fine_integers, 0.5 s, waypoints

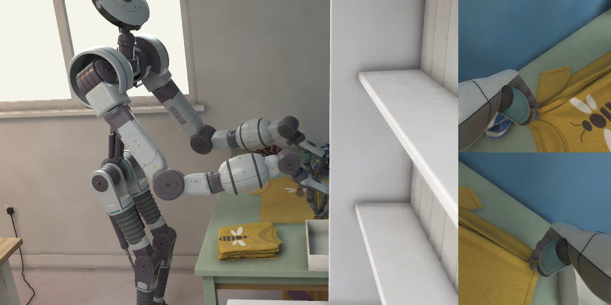R 836 -127 813, 1 0 -100, 99 14 1, 0, tips 21 49 153, 30 60 154, 7 62 154. L 784 243 812, 0 -1 -100, -99 -14 0, 0, tips 19 -45 154, 26 -64 155, 6 -62 154. Base. Camera 970 -1756 1685, -26 90 -35, 96 26 -7
83599,-12711,81302,20545,23671,8,0,2094,4921,15302,2991,5975,15399,673,6226,15409,78372,24336,81196,23684,-20535,9,0,1928,-4522,15359,2625,-6400,15480,593,-6180,15373,0,0,0

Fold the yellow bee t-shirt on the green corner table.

83825,-12697,85595,20658,23515,6,3,2480,7949,13985,2833,4048,14508,701,5320,14934,78640,24420,85373,23540,-20684,-64,0,2473,-7850,13978,2897,-4283,14559,668,-5351,14949,-1,35,-1
